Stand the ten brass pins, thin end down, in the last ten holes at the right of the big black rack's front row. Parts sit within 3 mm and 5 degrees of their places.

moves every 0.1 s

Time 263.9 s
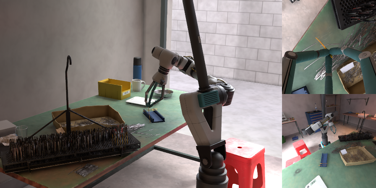C516 R513656752464593502413466535001t500495699i507503700m492504700e574612829

R474507424504453507500
R471510426503455509500e456518478
R468514431502460510500
R466517437502466510500
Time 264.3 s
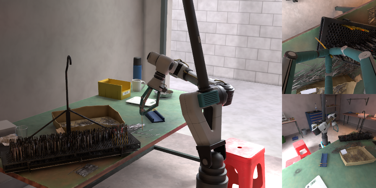C516 R503660727459590486410457489001t500495699i507503700m492504700e557616820

R467518447501475508500
R470517457501482506500
R477514469500490504500
R484511480500495503500
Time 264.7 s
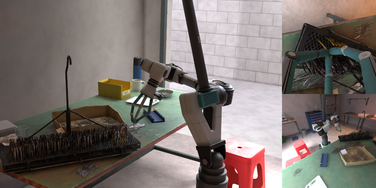C516 R494665713457588478417452471001t500495699i507503700m492504700e547621812

R491506489
hold
hold
hold
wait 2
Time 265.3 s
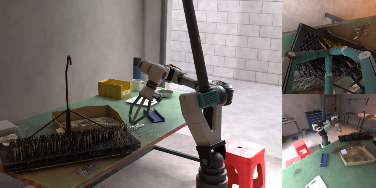C516 R492666711456587478418451470001t500495699i507503700m492504700e545622810

R500500499
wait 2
R498501498
R497501497
R495503496
R495504495
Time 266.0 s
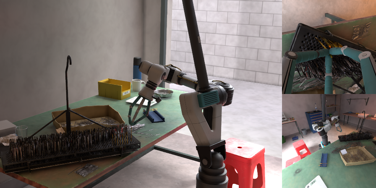C516 R491667711456587478418451470001t500495699i507503700m492504700e545623810

R495505496
R496506497
R498506498
R499506498
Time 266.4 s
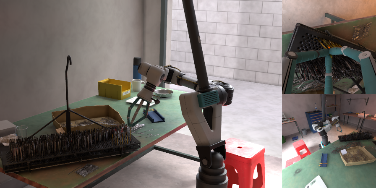C516 R490669710456587478418451470001t500495699i507503700m492504700e544624809

R500504498
hold
R500501499
hold
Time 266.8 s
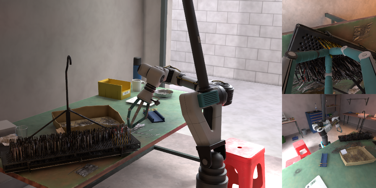C516 R490670710456587478418451470001t500495699i507503700m492504700e544624809

hold
hold
R500502498
R500505498
R499511498501499499500
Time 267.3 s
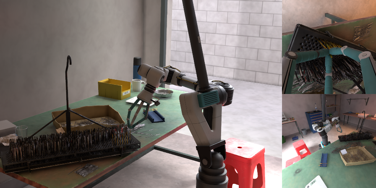C516 R490671710456587478418451470001t500495699i507503700m492504700e544625810

R499515498
R499518498501499498500
R499517498
R500515498
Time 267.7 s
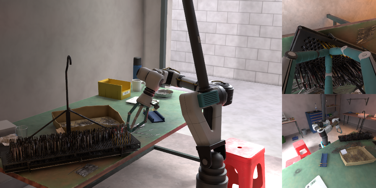C516 R489676710457588478418452469001t500495699i507503700m492504700e543627809

R500512498
R500508498
hold
R500502499
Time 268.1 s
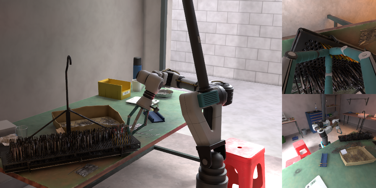C516 R489680709458588478418453469001t500495699i507503700m492504700e543629809

hold
hold
hold
Rt500499500i498499499m502499499
Rt500495500i501501499m499501499
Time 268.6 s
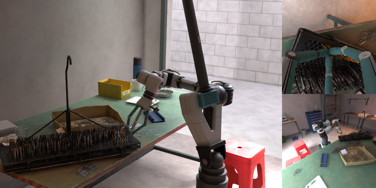C516 R489680710458588478418453469001t500495699i507503700m492504700e543629809

Rt500491501i505504500m496503500
Rt500491500i506504500m495503500
Rt500495500
Rm498501500
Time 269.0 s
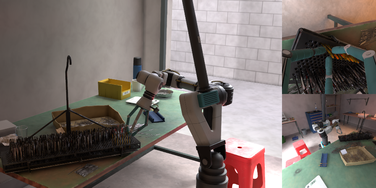C516 R489680710458588478418453469016t500485699i512507700m488507699e543630809

hold
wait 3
R501497499t500501500i498499500m502499500
R503493501500501500500
R508488504500503499500
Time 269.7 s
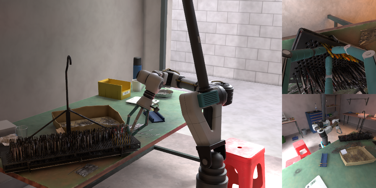C516 R490679710458588478417453469014t500486699i511506700m489506699e543629810

R513483509499507498500t500501500i498499500m501499500
R520477517498513497500t500501500i499500500
R526474526496520496500i498499500m502499500
R530474537495529494500i501500500m500501500
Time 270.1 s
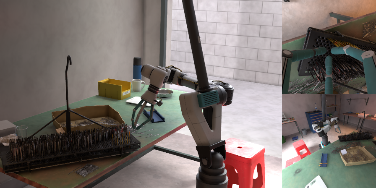C516 R497672717458589482412455485011t500487699i510506700m490506699e547625813

R532476547494536493500
R530480555493543493500m499501500
R528484561492546493500
R525489566491548494500
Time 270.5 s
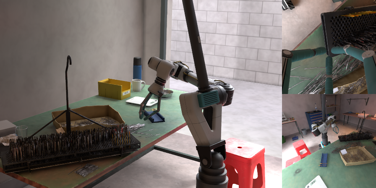C516 R506666736459591494413463531013t500487699i511506700m489507699e558619822

R522492569491549495500
R519494571491550497500
R517496572490550499500
R514498573490549500500
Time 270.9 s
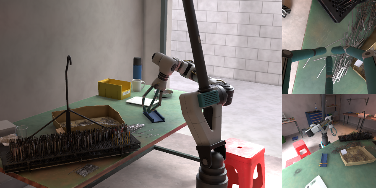C516 R512664761462592506443472577013t500487699i511506700m489507699e576619832

R513500574489549501500
R512502574488549502500
R511503575487549502500
R511505576486548503500e561517511
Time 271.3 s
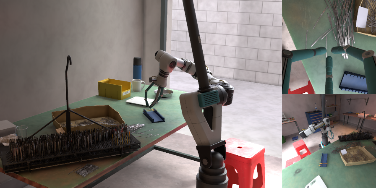C516 R516665787466593512494485599013t500487699i511506700m489507699e596624839

R510506577485548503500e560517508
R509509577484547504500
R508510577484547504500
R507513576483547503500
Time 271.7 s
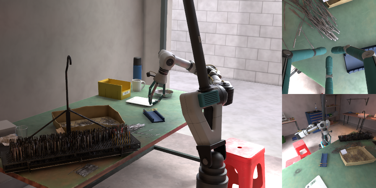C516 R519669813469595511547504588013t500487699i511506700m489507699e614629841

R506514576482547503500
R506516576481546502500
R506519575481546502500
R506522574481546501500
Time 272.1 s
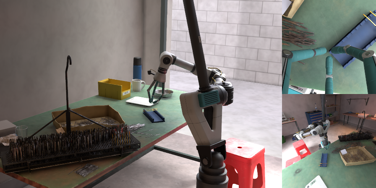C516 R521675838473596505584522549013t500487699i511506700m489507699e623635841

R505525572481545500500
R505529569481542499500
R504531564483539498500
R503531555486532498500
